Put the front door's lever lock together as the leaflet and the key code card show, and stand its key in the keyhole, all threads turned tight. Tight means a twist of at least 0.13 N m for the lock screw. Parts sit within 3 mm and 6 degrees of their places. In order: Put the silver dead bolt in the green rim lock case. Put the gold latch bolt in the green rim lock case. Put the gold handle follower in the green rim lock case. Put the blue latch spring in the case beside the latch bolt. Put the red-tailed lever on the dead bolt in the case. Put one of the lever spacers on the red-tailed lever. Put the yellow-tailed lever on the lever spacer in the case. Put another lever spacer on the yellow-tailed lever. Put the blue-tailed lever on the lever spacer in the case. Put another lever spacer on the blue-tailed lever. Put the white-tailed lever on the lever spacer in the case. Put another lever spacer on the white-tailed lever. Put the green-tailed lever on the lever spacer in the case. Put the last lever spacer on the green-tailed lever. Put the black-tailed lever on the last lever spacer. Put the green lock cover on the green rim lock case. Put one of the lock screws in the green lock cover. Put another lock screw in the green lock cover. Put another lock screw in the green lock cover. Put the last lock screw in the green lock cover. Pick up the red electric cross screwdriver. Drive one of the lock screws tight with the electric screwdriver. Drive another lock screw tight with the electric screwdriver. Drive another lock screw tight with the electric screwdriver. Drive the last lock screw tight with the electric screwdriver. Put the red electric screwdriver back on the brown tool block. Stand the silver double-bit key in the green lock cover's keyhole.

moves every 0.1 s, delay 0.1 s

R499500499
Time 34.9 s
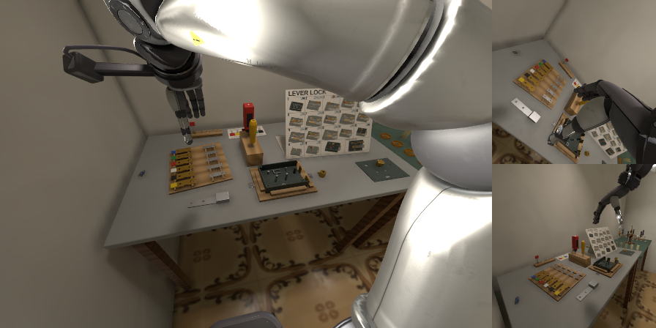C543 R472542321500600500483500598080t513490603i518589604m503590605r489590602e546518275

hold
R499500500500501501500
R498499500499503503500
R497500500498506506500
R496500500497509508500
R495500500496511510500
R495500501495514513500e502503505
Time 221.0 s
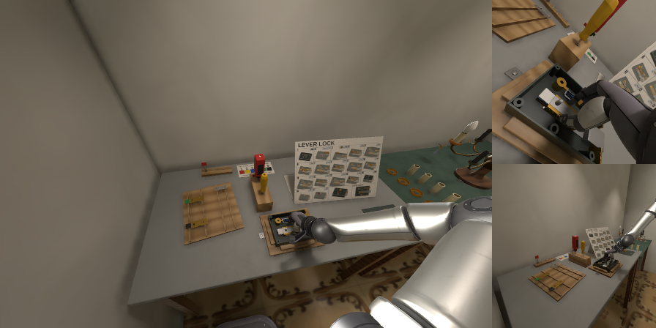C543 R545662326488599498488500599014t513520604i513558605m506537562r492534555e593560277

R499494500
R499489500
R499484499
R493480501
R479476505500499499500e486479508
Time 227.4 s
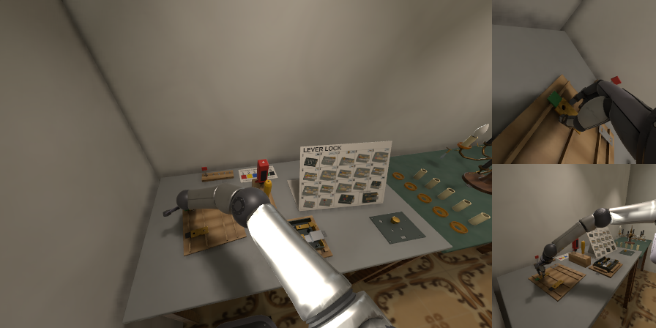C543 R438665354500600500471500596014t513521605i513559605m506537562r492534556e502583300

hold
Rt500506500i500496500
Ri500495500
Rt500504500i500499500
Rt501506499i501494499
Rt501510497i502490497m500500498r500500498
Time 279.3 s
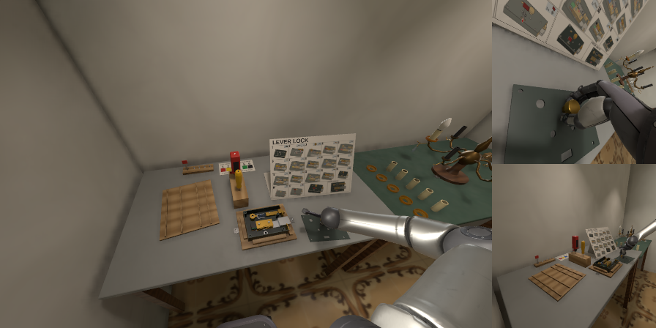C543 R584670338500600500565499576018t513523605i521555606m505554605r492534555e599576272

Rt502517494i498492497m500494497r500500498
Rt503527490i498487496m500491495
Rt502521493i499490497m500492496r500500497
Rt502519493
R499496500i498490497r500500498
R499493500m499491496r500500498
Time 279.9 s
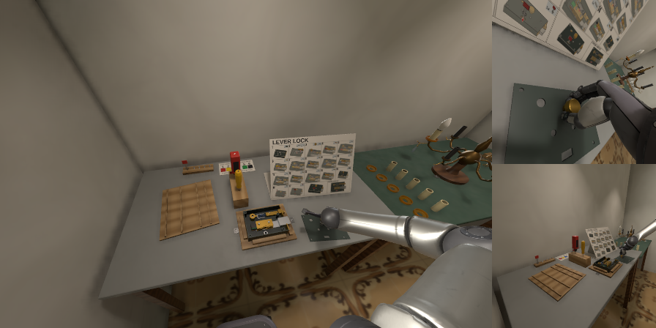C543 R584670338500600500565500576014t513527604i521553605m506552605r492534552e599576272

R499488500t501519493i498489497r500500498
R499485500t502522492i498488496m499489495r500500498
R498488499t502524490i498486495m500488494r500500498
R499491499t502525489r500501498
Rr500501498
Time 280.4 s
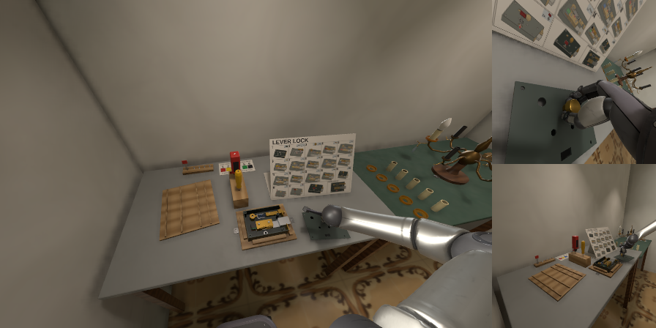C543 R584667338500600500565499576013t513527604i521553605m505552605r492534549e600576270

Rm499488494
hold
R498496499r500501499
R492489498
R485481496499499499500
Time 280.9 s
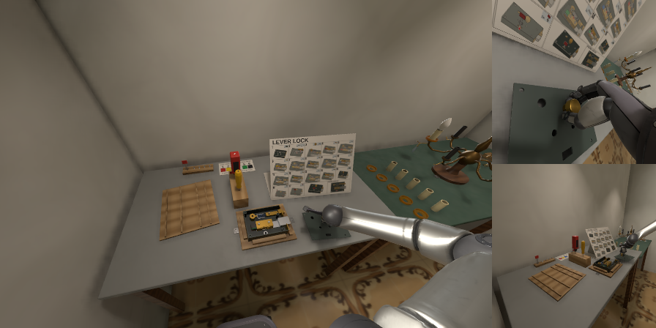C543 R584666338500600500565499576012t512527604i521553605m505552605r492535547e600576269

R474476493
R466475492499498498500e499497502
R460477492499498498500e495494510
R458480493499498497500
R457484495499498497500
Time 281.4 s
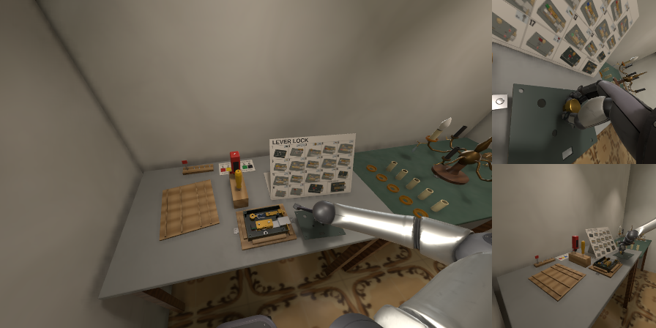C543 R573658336502600500564499577012t512527604i521553605m505552605r492536547e600574269

R455487497499498497500
R454490498499497498500
R453492499499497498500
R454493500498497498500
R454493500499498498500
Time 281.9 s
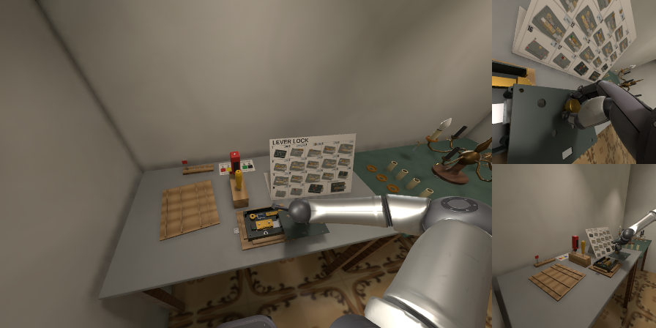C543 R553653334506600499561497579012t512527604i521553605m505552605r492536547e591568282

R454494500499498498500
R454495500499498498500e465498528
R454498500499498498500
R455501500
R463506499
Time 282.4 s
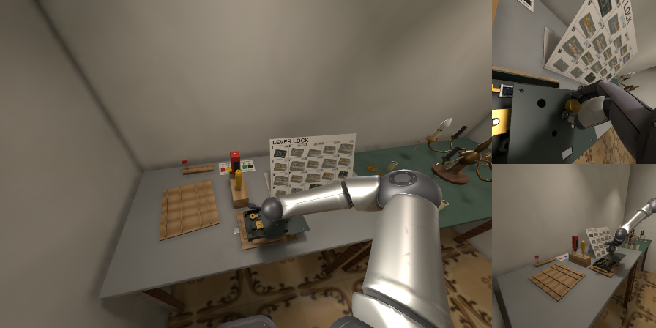C543 R535652335509600497559497581012t512527604i521553605m505552605r492536547e576565296

R472510499
R484508499
hold
Rt504524490i497486495m500487493
hold
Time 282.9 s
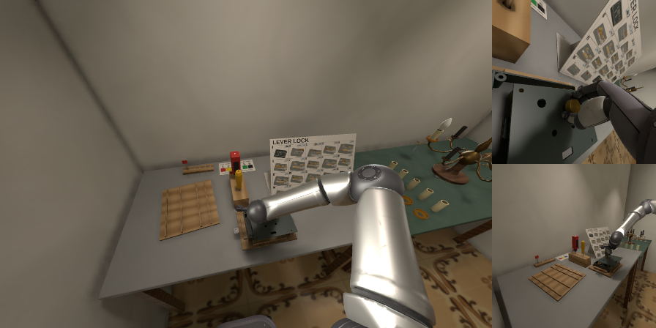C543 R524655335510599497558497581012t512527604i521553605m505552605r492536547e565568302

hold
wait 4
R498497499
R497498500
R495498502500499500500
R494498503500499501500
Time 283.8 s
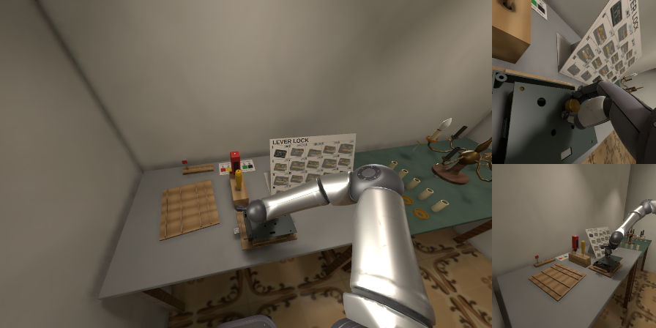C543 R524655335510600497558497581013t513527604i521553605m505552605r492536547e565568303

R493498503
R493498502500499502500
R493499502
R493499503
R494499503500499501500
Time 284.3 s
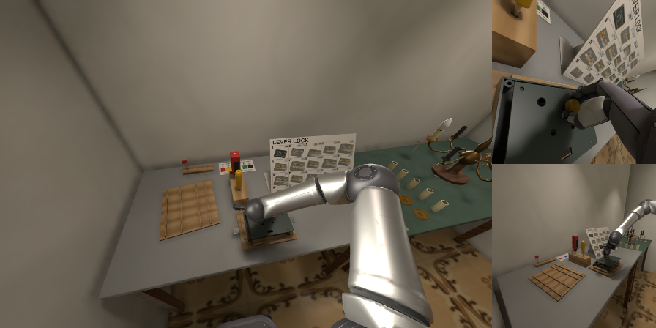C543 R521656337508600497557498582013t513527604i521553605m505552605r492536547e564568303

R493498503
R494498503500499502500
R495499502
R497501500
R498503499
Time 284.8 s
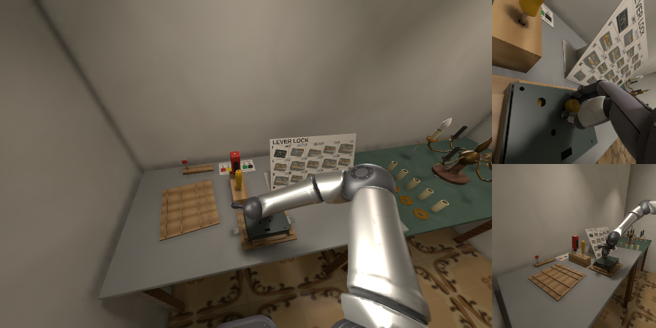C543 R519656339505600497556499583013t513527604i521553605m505552605r492536547e563568304

R498504499
R499505499
hold
hold
hold
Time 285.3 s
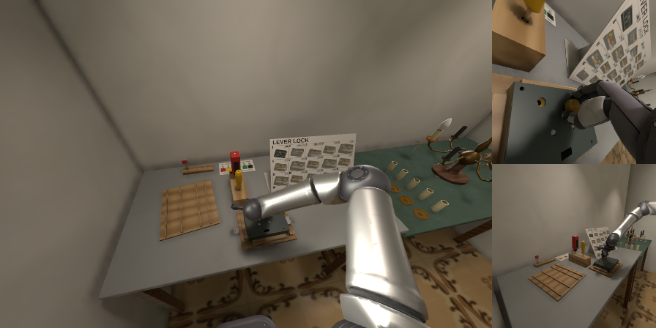C543 R519659339505600497556499583013t513527604i521553605m505552605r492536547e562570304

R499500498t501514496i498492498m500492497
Rt500501500i500499500m500499500
Rt500499500i500501500m500501500
Rt500497500i500503500m500503500
Rt500496500i500503500m500504500
Rt500492500i500507500m500507499r500499502
Rt500488500i500511500m500509500r500499504
Rt500488500i499512500m500507500r500499504
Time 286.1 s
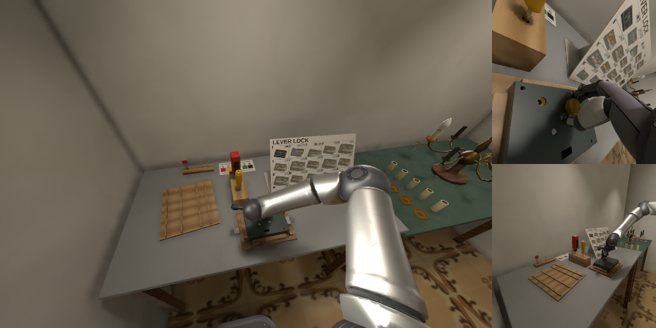C543 R519659339505600497556499583024t513522604i521558605m505558605r492535548e562570305

Rt500490500i498510500r500499505
Rt500493500m500501500r500499504
R500498500t500496500r500499504
R500492500t500501500
R499485500t500510499i500496500m500497499r500500501
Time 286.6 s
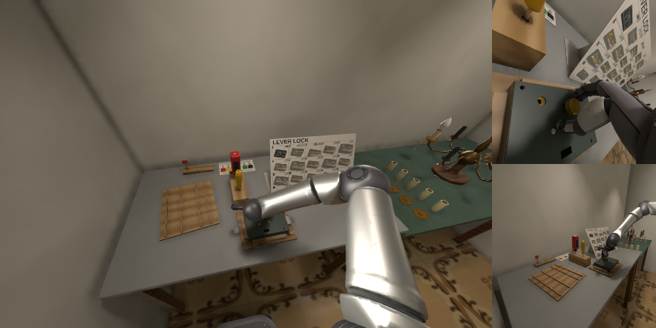C543 R519659339505600497556499583044t513510604i519569605m505564605r492533555e562570305

R499479499501500500500t501521497i500490499m500492498r500501498
R494475502t500502500i501498500m500501500r500501500
R483473508500499500500t500496501i501498500m500503501r500500501e496489500
R468476515500497500500i501501501
R454484520500495501500
